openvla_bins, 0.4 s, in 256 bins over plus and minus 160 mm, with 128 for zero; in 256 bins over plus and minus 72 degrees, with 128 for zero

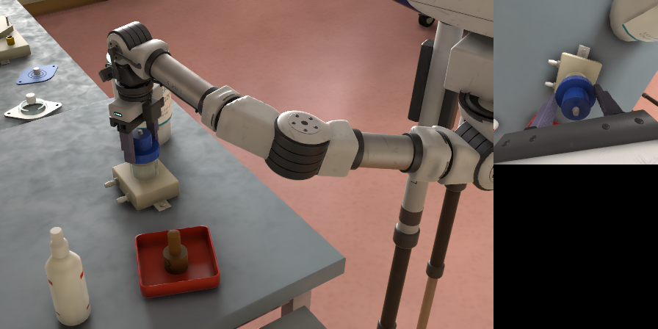R -208 -34 1316, 0 81 59, 48 -51 71, 66. Camera 845, 0 -81 -59

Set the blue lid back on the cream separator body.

128 128 128 128 131 130 182
